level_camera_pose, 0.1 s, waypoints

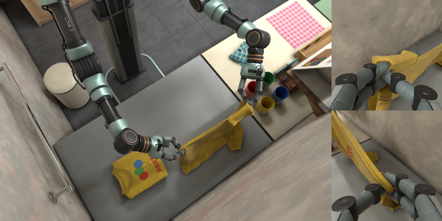R 63 975 173, 83 56 -3, -3 -1 -100, 0, tips 0 -6 146, 12 3 147, -12 5 148. L 329 896 353, -9 51 -86, -99 1 11, 0, tips 0 3 146, 12 -5 147, -12 -6 148. Base. Camera 1197, 1 94 33, 100 -1 0
R516744293583556497497499400000t500500500i500500500m500500500 L582724338491551414401501511000t500500500i500500500m500500500 B500500500

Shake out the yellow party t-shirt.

R514748297582558498498499400000t500527482i500477487m500476486 L580728342489553416401501514000t500472482i500521488m500524487 B499500500
